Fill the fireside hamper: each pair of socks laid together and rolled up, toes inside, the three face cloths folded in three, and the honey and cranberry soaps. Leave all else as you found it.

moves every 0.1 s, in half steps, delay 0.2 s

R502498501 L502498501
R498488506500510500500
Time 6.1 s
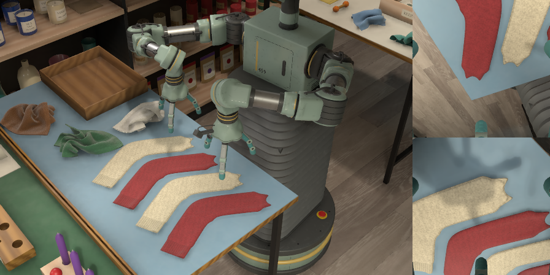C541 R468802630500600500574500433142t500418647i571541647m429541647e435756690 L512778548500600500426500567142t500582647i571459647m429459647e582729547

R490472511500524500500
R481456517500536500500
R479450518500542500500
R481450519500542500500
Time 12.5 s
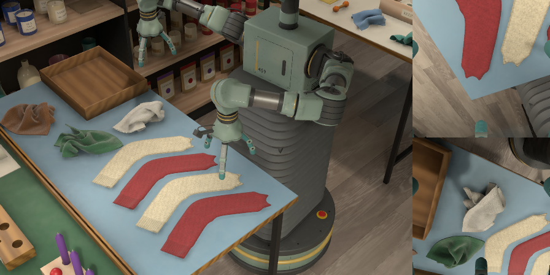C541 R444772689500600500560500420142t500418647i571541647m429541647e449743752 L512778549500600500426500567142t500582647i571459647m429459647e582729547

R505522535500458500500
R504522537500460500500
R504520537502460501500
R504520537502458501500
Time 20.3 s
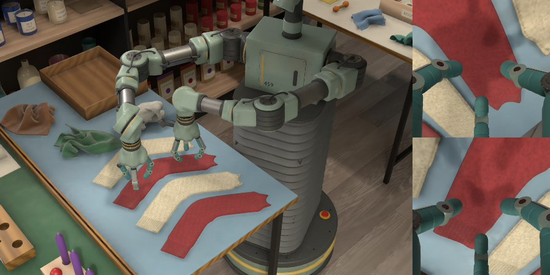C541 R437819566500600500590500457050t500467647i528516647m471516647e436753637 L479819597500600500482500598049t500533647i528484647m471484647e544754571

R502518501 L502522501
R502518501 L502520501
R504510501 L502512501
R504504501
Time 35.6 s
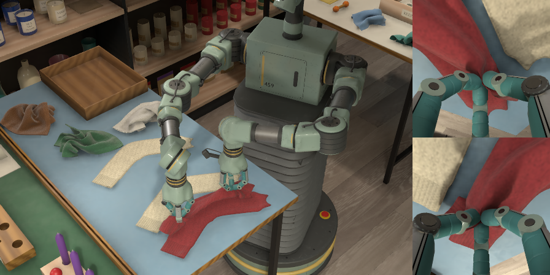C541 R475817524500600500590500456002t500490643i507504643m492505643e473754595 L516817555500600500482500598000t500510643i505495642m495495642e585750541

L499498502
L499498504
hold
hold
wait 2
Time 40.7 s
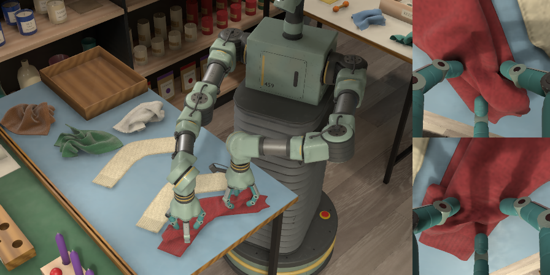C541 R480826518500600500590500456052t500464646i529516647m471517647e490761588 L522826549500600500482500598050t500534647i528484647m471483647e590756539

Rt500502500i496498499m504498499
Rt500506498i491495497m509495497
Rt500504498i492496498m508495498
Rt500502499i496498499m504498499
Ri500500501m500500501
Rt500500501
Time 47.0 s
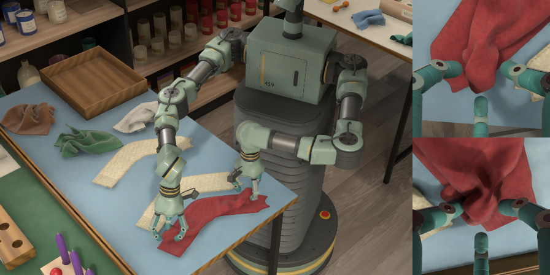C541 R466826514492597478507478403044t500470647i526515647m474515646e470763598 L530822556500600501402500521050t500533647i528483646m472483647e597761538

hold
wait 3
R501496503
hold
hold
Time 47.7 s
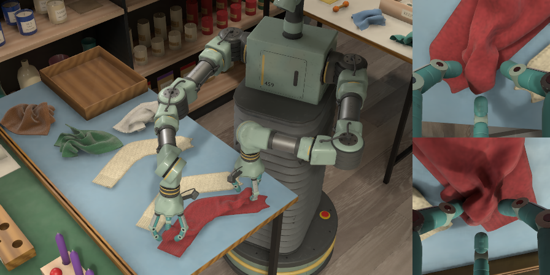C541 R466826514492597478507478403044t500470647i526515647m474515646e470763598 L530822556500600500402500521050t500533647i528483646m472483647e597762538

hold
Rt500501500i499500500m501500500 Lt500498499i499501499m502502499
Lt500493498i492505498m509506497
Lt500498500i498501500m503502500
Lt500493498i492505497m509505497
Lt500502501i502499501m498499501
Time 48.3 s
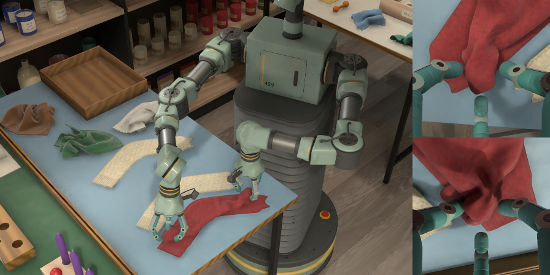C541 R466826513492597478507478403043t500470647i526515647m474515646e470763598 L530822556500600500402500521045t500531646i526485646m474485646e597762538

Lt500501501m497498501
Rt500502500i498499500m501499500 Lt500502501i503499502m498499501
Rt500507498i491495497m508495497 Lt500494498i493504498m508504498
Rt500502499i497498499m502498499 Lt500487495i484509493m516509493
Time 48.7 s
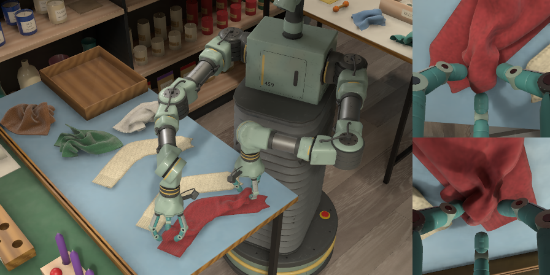C541 R466826513492597478507478403043t500471647i525515647m475515646e470763598 L530822556500600500402500521039t500529646i524486646m477487646e597762538

Rt500507498i491494497m509495497 Lt500499500i499500500m501500500
Rt500511496i486492494m514492494 Lt500497500i496503499m504502499
Rt500512496i486492493m514492494 Lt500493498i492505497m507504497
Rt500511496i487493493m513492494 Lt500488495i486508493m514508493
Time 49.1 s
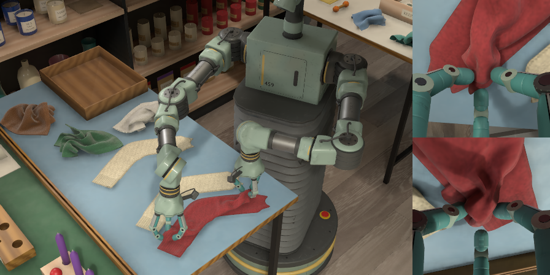C541 R466826513492597478507478403031t500475645i520511645m479512645e470763598 L530822556500600500402500521020t500521643i515491642m486492642e597762538

Rt500507498i492495497 Lt500489496i487507494m513508494
Rt500506499i493496498m507496498 Lt500492498i491505496
Rt500506498i492496497m508496497 Lm506503498
Rt500507497i491496496m509496496 Lt500494498i493504497m507504497
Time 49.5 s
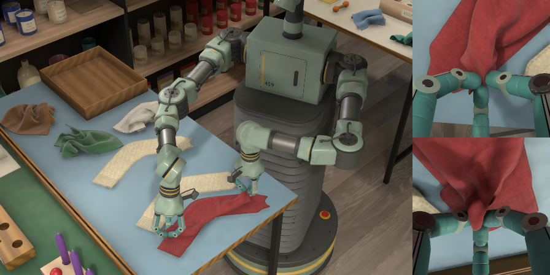C541 R466826513492597478507478403003t500488641i507503640m492504640e470763598 L530822556500600500402500521002t500512641i507496639m494497639e597762538

Rt500508497i490495495m510495495 Lt500493497i492505496m508504496
Lt500492497i491505496m508505496
Rt500509496m511495494 Lm508505495
Rt500510496i489494494 Lt500491497i490505495m509505495
Lt500490496i490506494
Rt500510495i488494493m512494493 Lm510505494
Rt500510495 Lt500490495i489507493m510506494
Rt500511495m513493493 Li488507493
Lm511507493
Rt500511494i487493492m513493492 Lt500489494
Ri487492492 Li488507492
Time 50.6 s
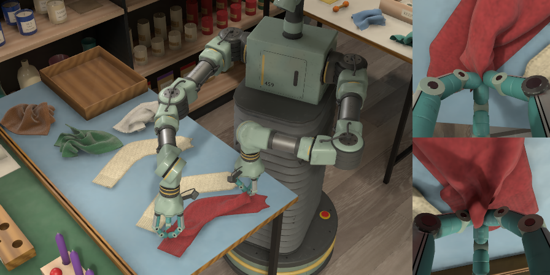C541 R466826513492597478507478403002t500489645i507504643m492504643e470763598 L530822556500600500402500521000t500511644i506496643m496497642e597762538

Rt500512494
hold
Ri486492492
Ri486492491m514492491
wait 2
R503496503497496501500 L502496501497502501500
R504492499497490503500 L504494499497508501500
R505488498496484505500 L508494501500514500500
R507484498497482508500 L508494501500518500500
R507484498497482508500 L508494501500518500500
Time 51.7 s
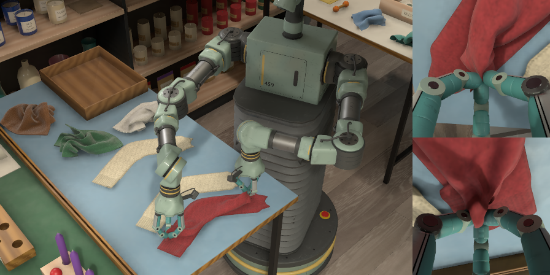C541 R466825513492597476511477403002t500489645i507504643m493504643e469763598 L530822556500600499403500524000t500511644i506496643m496498642e597761538

R505486498497482508500 L508492501500518500500
R505486498496480505500 L510492501500516500500
R505486498496480505500 L510492501500516500500
R505484498496480505500 L508492501500518500500
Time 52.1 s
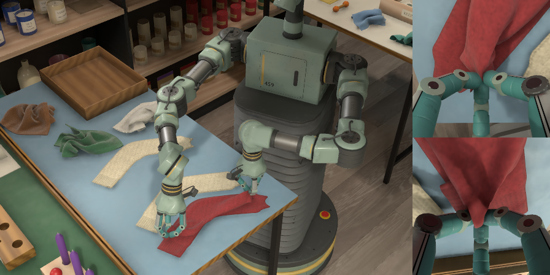C541 R467823512490596474523476406002t500489645i507504643m493504643e469762598 L531821556500600500406500535000t500511644i506496643m495498642e599760537

R507484498497482508500 L508492501500518500500
R505486498497482508500 L508492501500518500500
R506488496497482508500 L510494501498518499500
R506492494496480507500 L510496501498520499500
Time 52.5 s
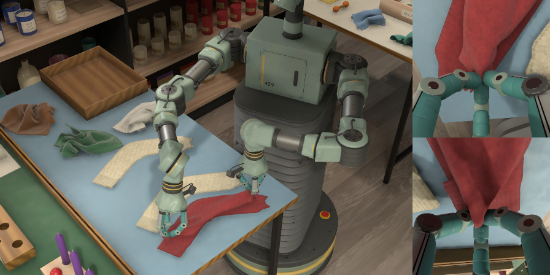C541 R468821511490595470535476410002t500489645i507504643m493504643e468761599 L533820556500600500410500544000t500511644i506496643m495498642e600758537

R509496492495480509500 L512498502500522500500
R509498492497480509500 L513498500500522500500
R509500492497480509500 L513498500500522500500
R509498492497478509500 L513500500500522500500
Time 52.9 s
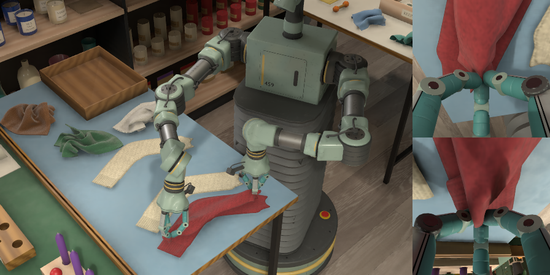C541 R469820509489594467547475415002t500489645i507504643m492504643e468760599 L534820556500600499417500556000t500511644i506496643m495498642e601756537

R509498492497478509500 L512500502500522500500
R507498492497478509500 L512500502500522500500e509506499
R509498492497480509500 L512498502500522500500
R507498492497480509500 L515500501500522500500
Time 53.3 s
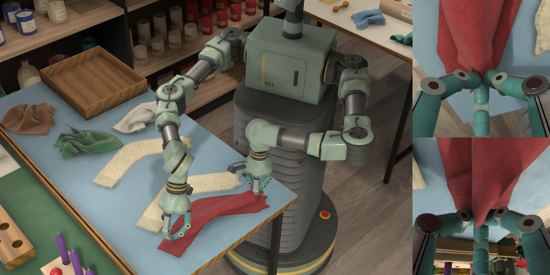C541 R470820507488592464560477423002t500489645i507504643m492504643e468761599 L537820555500600499425500567000t500511644i506496643m495498642e603755537

R506496494497484508500 L513498500500518500500
R505496498499490504500
L501498503500504500500
hold
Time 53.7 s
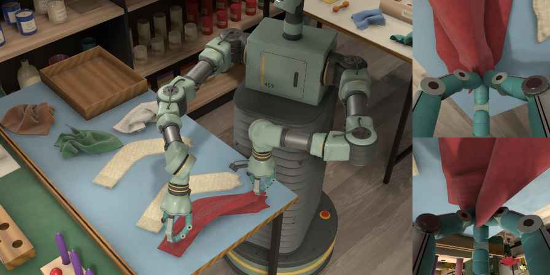C541 R471820505488591461569480431002t500490645i507504643m492504643e469761598 L539821555500600499434500576000t500511644i506496643m495498642e606756536

hold
hold
hold
R495490509 L497488508
R488482515 L492480512
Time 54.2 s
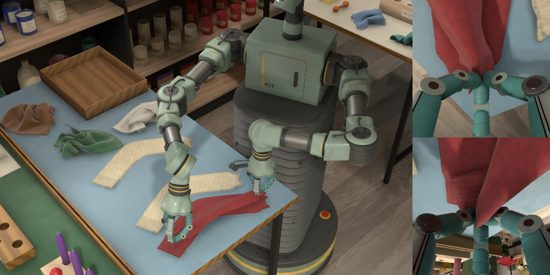C541 R471820505488591461570480431002t500490645i507504643m492504643e469761598 L539821555500600499435500576000t500511644i506496643m495498642e606755536

R483476518 L486474516500502500500
R483476519 L483474518
R480484521 L480482521
R479492524 L477492524
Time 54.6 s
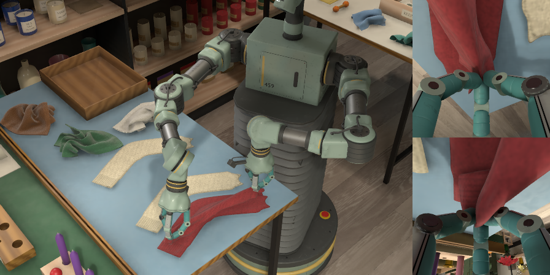C541 R469818507488591461570480431002t500490645i507504643m492504643e467760600 L537818557500600500436500576000t500511644i506496643m495498642e604754536

R476498526 L474500527
R477502524 L474502525
R483506518 L483508518
R496512511 L493512508
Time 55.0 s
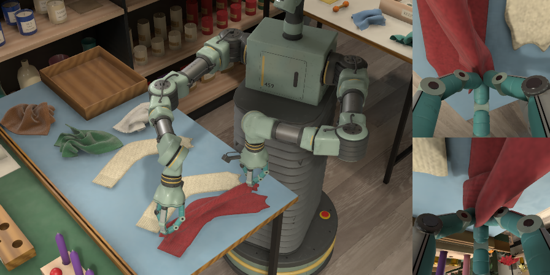C541 R465817511488591461570480431002t500490645i507504643m492504643e462759603 L532817561500600500436500577000t500511644i506496643m495498642e599753537

R502516505 L499518502
R505516504 L501516498
R503510503 L501512498
hold
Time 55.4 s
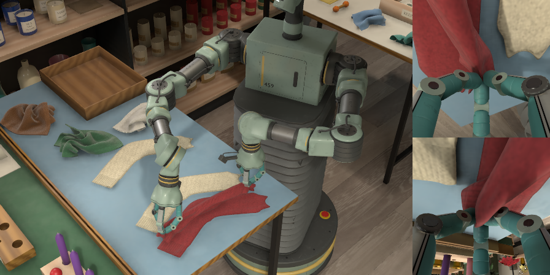C541 R464819512488591461570479431002t500490645i507504643m492504643e460761605 L531819562500600500436500577000t500511644i506496643m495498642e596754538

Li488508492
hold
hold
R504480501 L505480504t500488494
R506462502 L507462504
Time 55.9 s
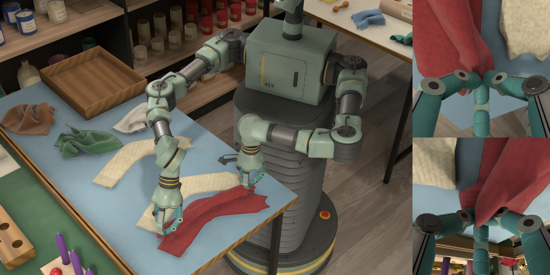C541 R464821512488591461570480431002t500490645i507504643m492504643e460762605 L530821562500600500436500577000t500511644i506496643m495498642e596756538

R506446502 L507446504
R505446504 L509446505m512507492
R505446504 L508448507
R503448503 L506450506
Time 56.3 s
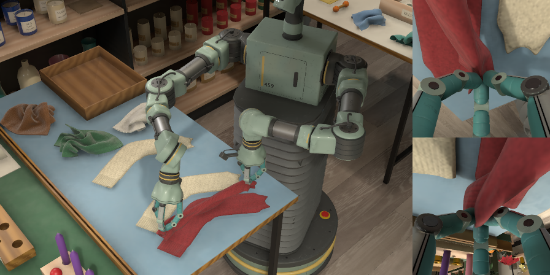C541 R464814512488591461570480431002t500490645i507504643m492504643e459759605 L531814562500600499436500576000t500511644i506496643m495498642e597752538

R497454509 L499456510i487508492
R490462516 L490462516
R484468522 L484468522
R481470523 L481470523i487508491
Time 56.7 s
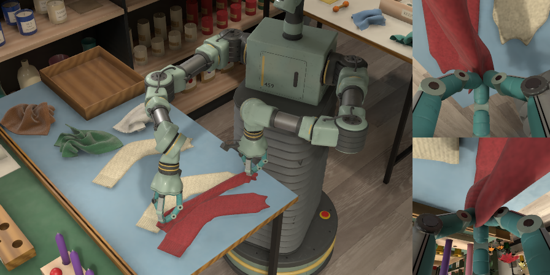C541 R464806513488591461570480431002t500490645i507504643m492504643e459753606 L532806563500600499436500577000t500511645i506496643m495498642e597746538

R481470523 L484470522t500487493
R483472524 L483472524
R479482529 L480482527
R476494532 L474494533502500501500e463512508
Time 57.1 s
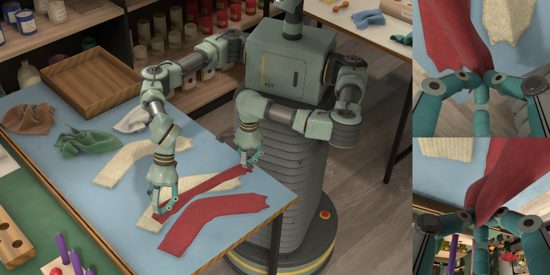C541 R461801517488591461570479431002t500490645i507504643m492504643e455750609 L528801567500600499436501577000t500511645i506496643m495498642e593742540

R471502536 L471502536
R471504535 L471504535
R481504525 L481504523
L492500512
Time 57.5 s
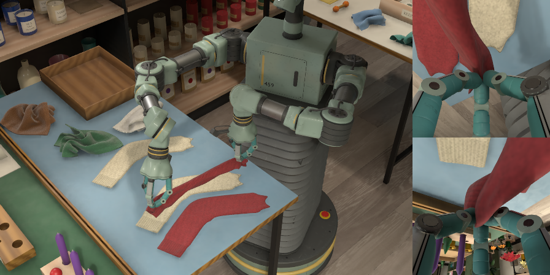C541 R456800522488591461570479431002t500490645i507504643m492504643e451749614 L523800573500600500436500577000t500511645i506496643m495498642e587743541

hold
R504496501
hold
hold
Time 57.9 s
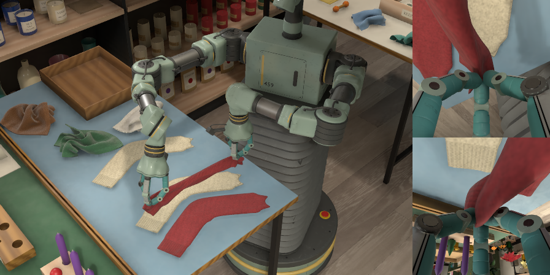C541 R454801524488591461570479431002t500490645i507504643m492504643e448750617 L521800575500600500436500577000t500511645i506496643m495498642e583743543

hold
hold
hold
hold
hold
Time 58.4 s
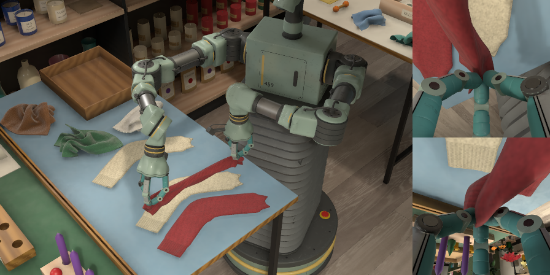C541 R454801525488591461570480431002t500490645i507504643m493504643e448749617 L521800575500600500436500577000t500511645i506496643m495498642e584743543

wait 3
R505508498 L506510500
R508520496 L508524496
R509530492 L511536493
R509530492 L511536491
R509530492 L511536491
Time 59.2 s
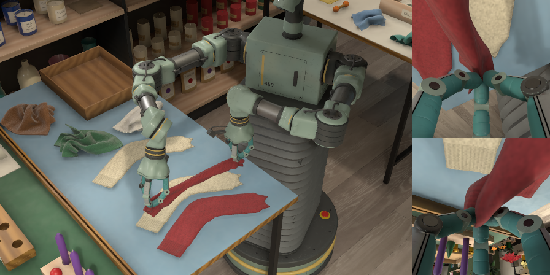C541 R454803524488591461570479431002t500490645i507504643m493504643e448751617 L522803574500600500436500577000t500511645i506496643m495498642e584744542

R511530493 L511534493
R514530490 L514532490
R518528485 L518530485498500499500
R520524484 L519526481
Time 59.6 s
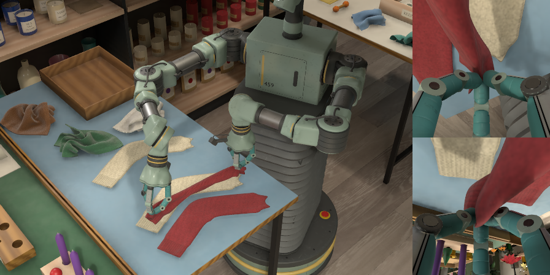C541 R456809522488591461570480431002t500490645i507504643m493504643e449754615 L523810573500600500436500577000t500511645i506496643m495498642e586749541

R522518484 L517520481499504502500
R522514484 L517516481
R520514486 L517514481500506500500
R522516484 L518516479500506500500
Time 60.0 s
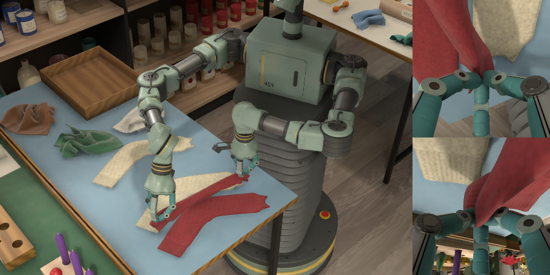C541 R459814519488591461570480431002t500490645i507504643m493504643e452757612 L526815569500600500437500577000t500511645i506496643m495498642e589752540

R522516484 L518516479500508500500
R525516483 L519516477500508500500
R525514483 L521516476498508499500
R525514483 L519514475498508499500
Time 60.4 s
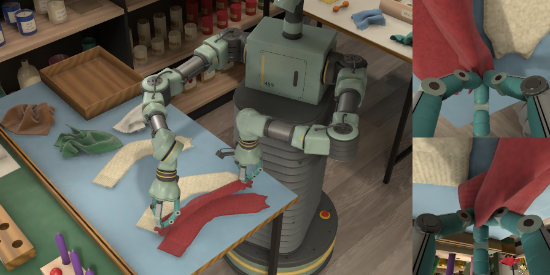C541 R462818516488591461570480431002t500490645i506504643m492504643e456759609 L529818565500600500440500580000t500511645i506496643m495498642e593754539

R525512483 L519512477500508500500
R524512485 L519512477500508500500
R524510485 L518512479500508500500m513507492
R522508484 L519510477500508500500
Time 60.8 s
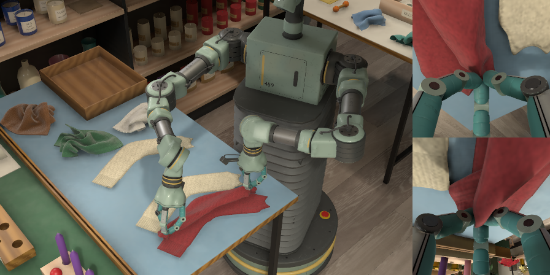C541 R466820513488591461570480431002t500490645i506504643m492504643e460761605 L532821561500600500443500582000t500511645i506496643m495498642e597754538

R522506484 L516506478500510500500
R522504486 L516506478500508500500
R521504488 L515504482499508502500
R513502492 L510502489
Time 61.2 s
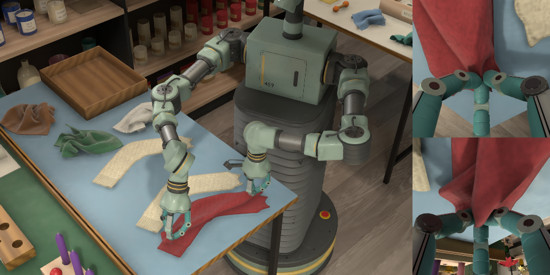C541 R470823509488591461570480431002t500490645i506504643m492504643e464763602 L535823556500600500449500586000t500511645i506496643m495498643e601755537

R507500498 L506500496
hold
hold
hold
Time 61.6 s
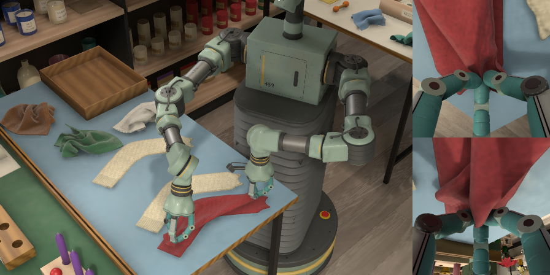C541 R473824507488591461570480431002t500490645i506504643m492504643e467763600 L537824554499600500451500587000t500511645i506496643m495498643e604755536

hold
R502498501 L506498494501502498500
L512500485
R503498499 L514502477501504498500
L513502479
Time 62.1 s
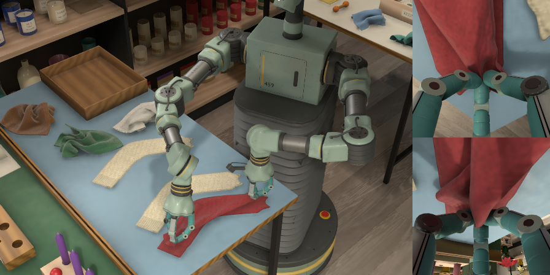C541 R473824507488591461570480431002t500490645i506504643m492504643e467764600 L537824553500600500451500587000t500511645i506496643m495498643e604755536

R502498501 L509500486
hold
hold
hold
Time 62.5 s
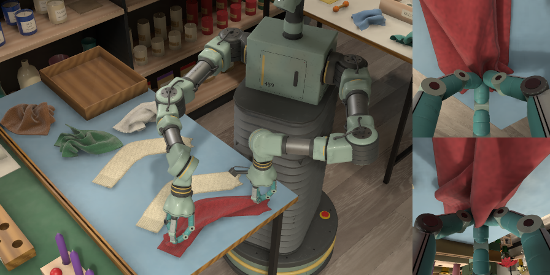C541 R473824507488591461570480431002t500490645i506504643m492504643e467764600 L539825549500600500453500588000t500511645i506496643m495498643e607755536

hold
R501496503t500506496i493495495m508496495 Lt500493496i493505495m506503496
Rt500495500i505502501m496503501 Lt500504500i505498501m494496501
Rt500488501i513507503m488507503 Lt500512501i514493503m485491503
Rt500487502i515509504m486509504 Lt500514502i515492503m484490504
Ri511507503m489506503 Lt500510502
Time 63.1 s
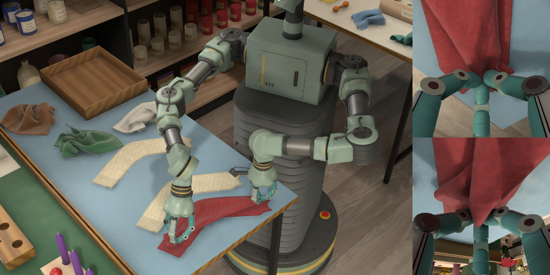C541 R473824507488591461570480431005t500487645i508505643m492505643e467764600 L539825549500600500453500588004t500512645i508495644m493497643e607755536

Ri505503501m495503501 Lt500503501i505497501m495497502
Rt500499500
R501494503t500496500i503502500m497502500 L501494503t500504500i504498500m496498500
R501480504t500494500i506503500m494503500 L501482503t500506500i506497500m494497500
R500466506i505503500m495503500 L502466501t500506500i505497500m495497500
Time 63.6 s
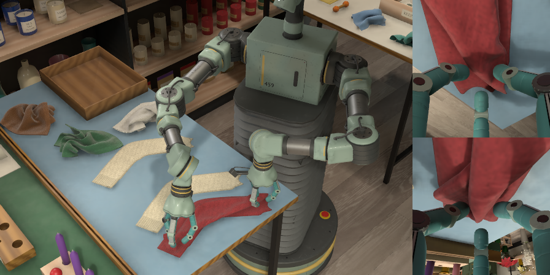C541 R473824507488591461570480431032t500476647i521512647m479512647e467764599 L539825549500600500453500588032t500524647i521488646m479488647e607755536

R499454510 L502454501m497498500
R499452515t500497500i503502500m497502500 L501452503t500503500i503498500m497498500
R497456528504498499500t500492500i507504500m493504500 L497456501500498500500t500508500i507496500m493496500
R493462546511496498500 L494460500498494499500e493484502
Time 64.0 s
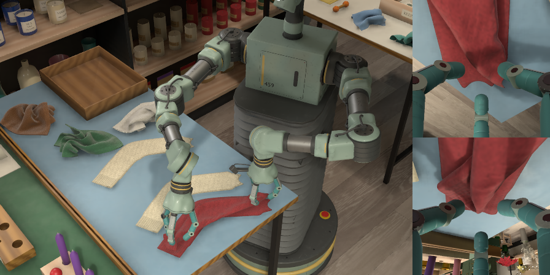C541 R473819507488591461570480431044t500470647i526515647m474515647e466761600 L539821549500600500453500588044t500530647i526485646m474485647e607752536

R488466559514496496500 L492464497500492500500
R487468563516496497500 L492466499500490500500
R489466564515496499500 L494466500500490500500
R489466564515496499500 L494466500498490499500
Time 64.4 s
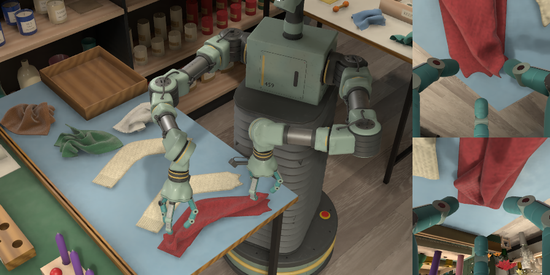C541 R471813514490593465571482431058t500463647i532519647m468518647e461756604 L538813549500600500450500587058t500538647i532481646m468482647e607748536

R489466564514496496500 L492466497499492502500
R489468564516496497500 L492466497499492502500
R487468561516496497500 L492466497500492500500
R489468562516496497500 L494464498500490500500
